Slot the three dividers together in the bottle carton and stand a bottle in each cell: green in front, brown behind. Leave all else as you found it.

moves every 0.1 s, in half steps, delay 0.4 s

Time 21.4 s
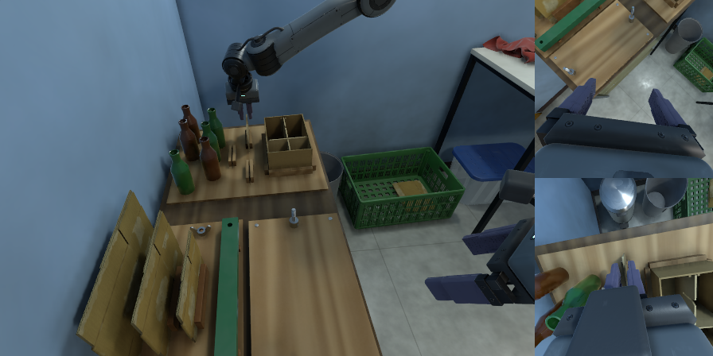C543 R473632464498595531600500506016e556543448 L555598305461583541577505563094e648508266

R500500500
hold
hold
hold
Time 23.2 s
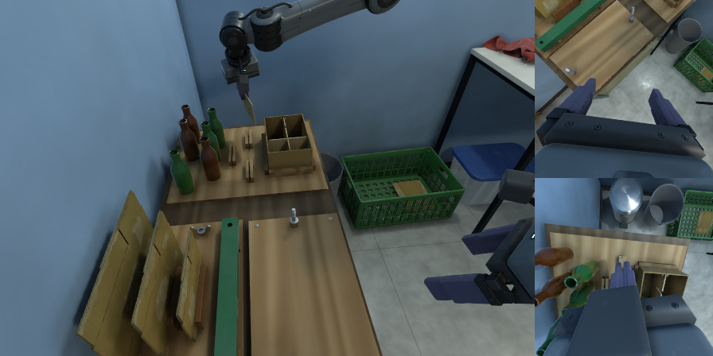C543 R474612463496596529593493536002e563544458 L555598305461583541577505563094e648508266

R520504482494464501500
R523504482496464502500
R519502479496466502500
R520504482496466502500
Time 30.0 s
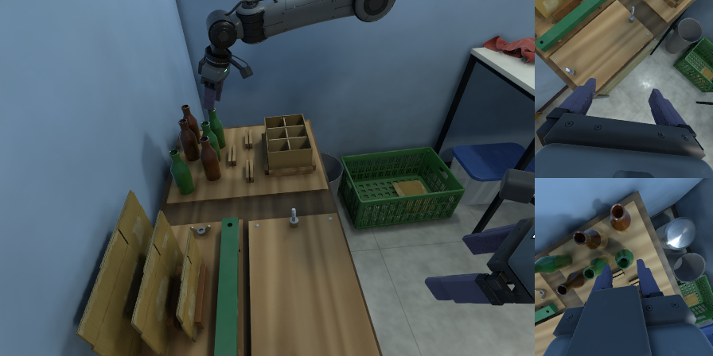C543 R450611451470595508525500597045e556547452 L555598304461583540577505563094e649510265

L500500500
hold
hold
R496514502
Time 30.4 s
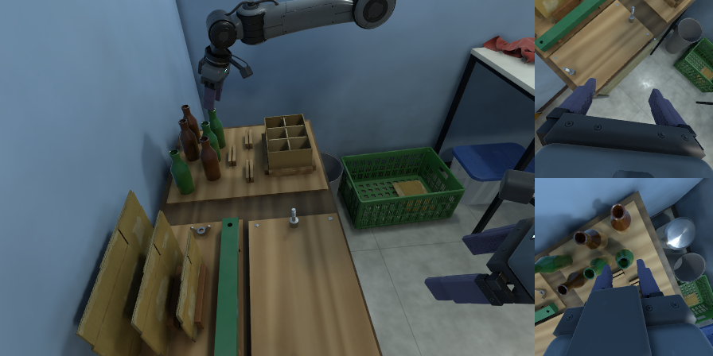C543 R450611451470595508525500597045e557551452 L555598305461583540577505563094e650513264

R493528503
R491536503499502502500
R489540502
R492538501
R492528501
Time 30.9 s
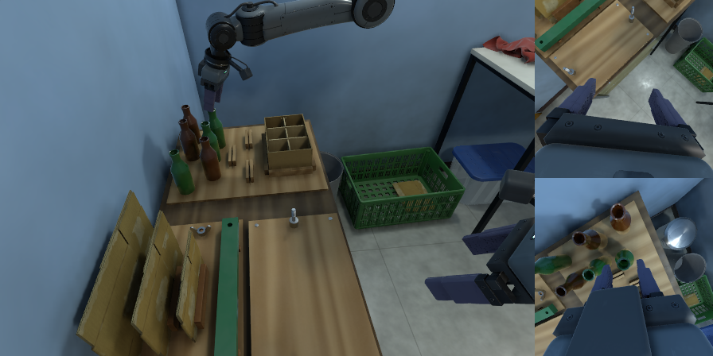C543 R450613451470595508525500597045e556551452 L555598305461583541577505563094e650513264

R496514502
hold
hold
R500502500500500500460
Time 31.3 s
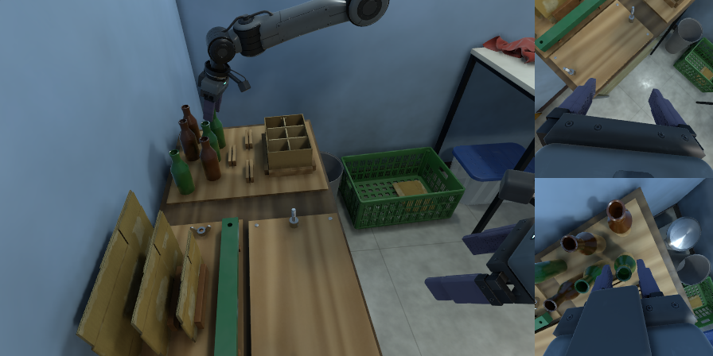C543 R448621452470595508526500597045e553549452 L555598305461583541577505563094e650513264

R500502500500500500460
R500502500500500500460
hold
R500500500500500500469
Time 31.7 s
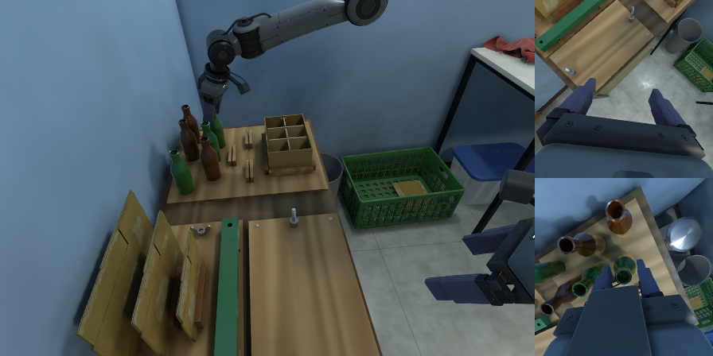C543 R447622452470595508526501597045e552549452 L555598305461583541577505563094e650513264

hold
hold
hold
hold
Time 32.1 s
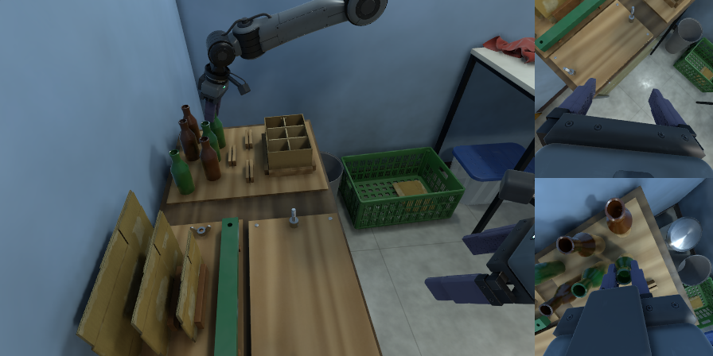C543 R447623452470595508526500597026e552549452 L555598305461583541577505563094e650513264

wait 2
R500478500
R500456500
R504432498
R512414494500498500500
R530414485500496500500
R550426477500494500500
R572452467501494498500
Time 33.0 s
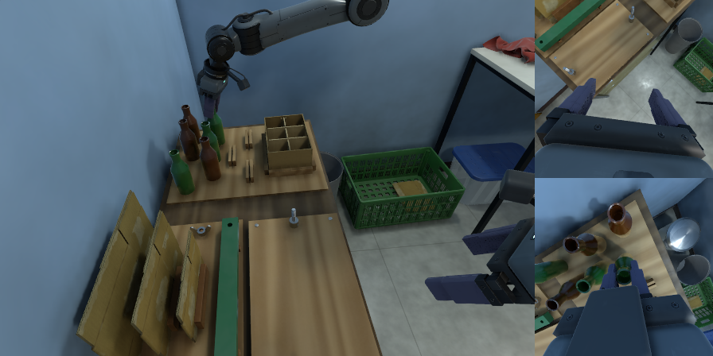C543 R448618452470595508526501597025e553549452 L555598305461583541577505563094e650513264

R583476461501492498500
R589494457500492500500
R591502456500490500500
R592506459498490499500
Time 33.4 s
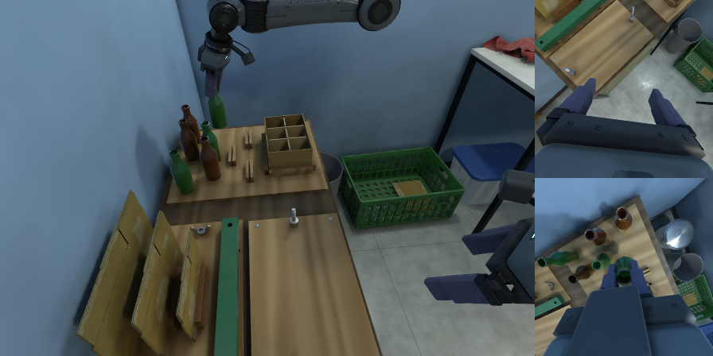C543 R454600449469595507523501597025e561552450 L555598305461583541577505563094e650513264

R590508458498492499500
R589506457500492500500
R589506460500490500500
R589506460500490500500
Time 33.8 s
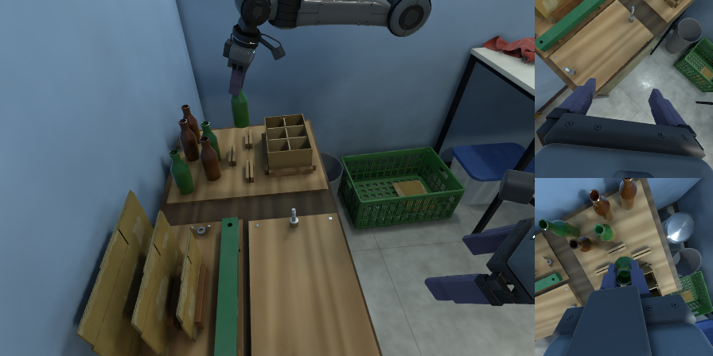C543 R473597440469595506517500599025e579556449 L555598305461583541577505563094e650513264

R587506459500492500500
R573504465500492500500
R554504475498494499500
R531502483
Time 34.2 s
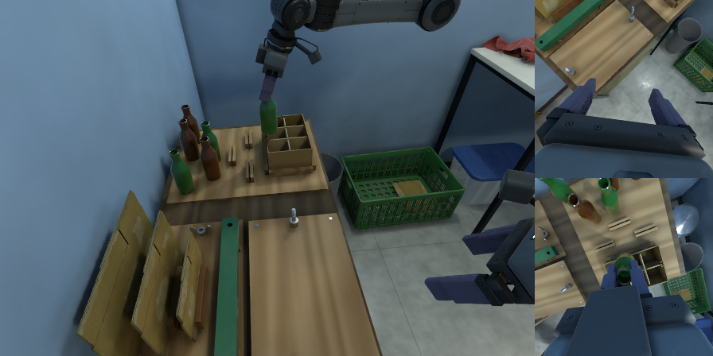C543 R493598431468595503510500599025e597555454 L555598305461583541577505563094e650513264

R516500491500498500500
hold
R500500500
hold
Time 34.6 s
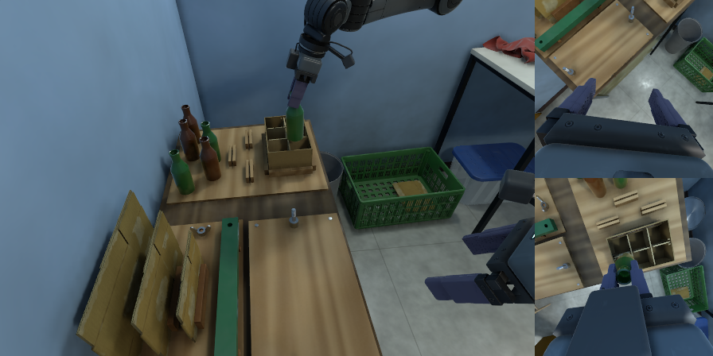C543 R509599423468595501505500600025e605550467 L555598305461583541577505563094e650513264

hold
hold
hold
R500518500
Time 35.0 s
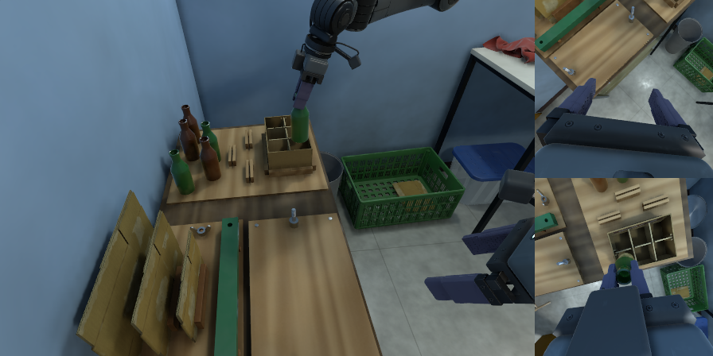C543 R512599422468595501504500600025e606549470 L555598305461583541577505563094e650513264

R500538500
R499554502501500498500
R500564500
R501564498e479496520
R502560501e479496517
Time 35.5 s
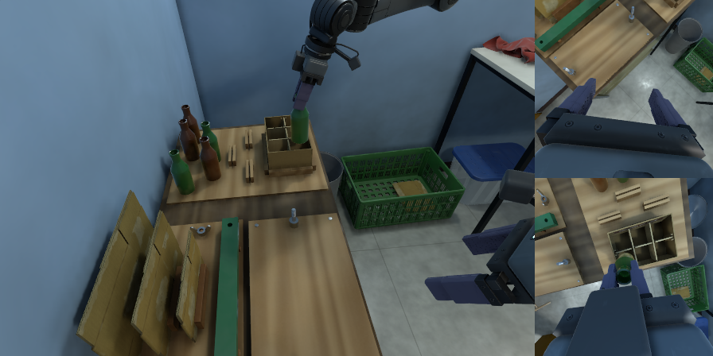C543 R511601422468595501504500600025e605549470 L555598305461583541577505563094e650513264

R499546502
R501530498500500500515
R501512498
hold
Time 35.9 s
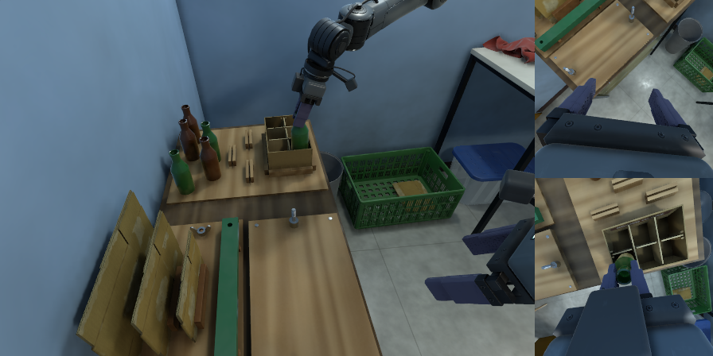C543 R511614422469595501504500600025e601549474 L555598304461583540577505563094e650513264

R500502500
hold
hold
hold
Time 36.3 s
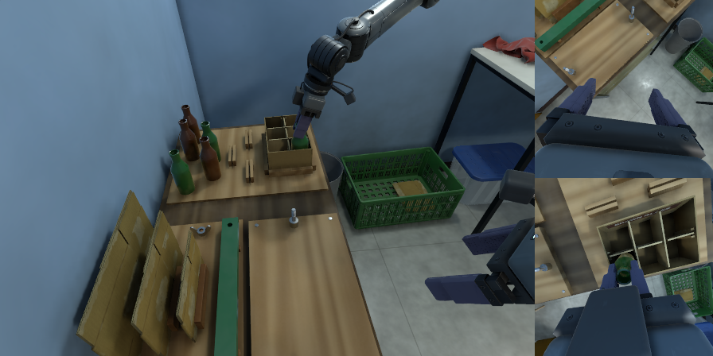C543 R511621422469595502504500600025e598548476 L555598305461583541577505563094e650513264

hold
R500476500
R497452500
R484440499
R465440495
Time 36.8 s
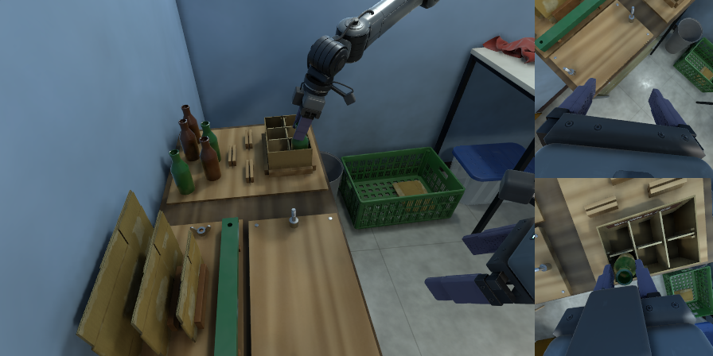C543 R511622422469595502504500600040e598548476 L555598305461583541577505563094e650513264

R431462491500502500500
R404490487500504500503
R391504485
R391506485499502502500
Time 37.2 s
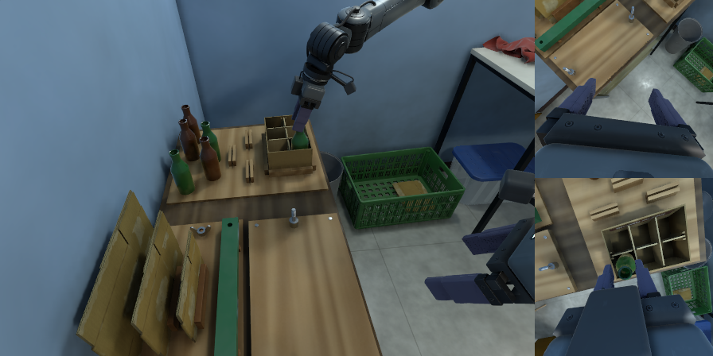C543 R510613422469595501504500600040e600549474 L555598305461583541577505563094e650513264

R395504486
R395504486500504500505
R393504486
R394504487502502501500
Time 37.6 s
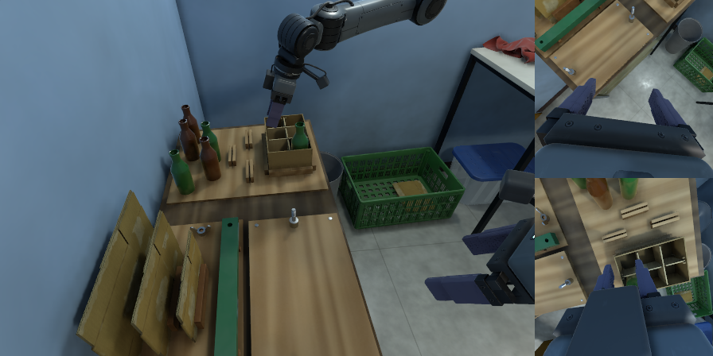C543 R491609419469595502505500600040e588555460 L555598305461583540577505563094e650513264

R409504488500502503500
R426502490499502502500
R456502494
R480500498
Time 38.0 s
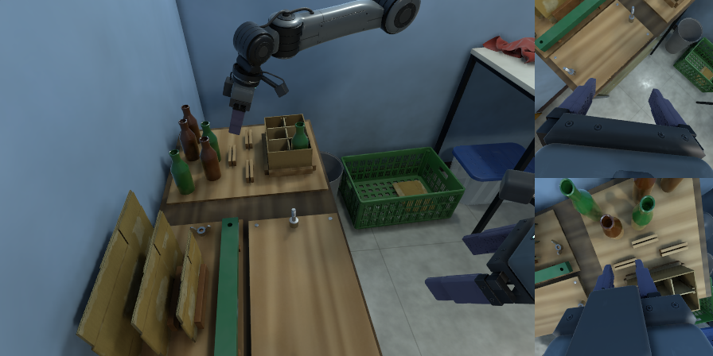C543 R467610416469595502508500600045e568554450 L555598305461583540577505563094e650513264

hold
hold
hold
R496514499
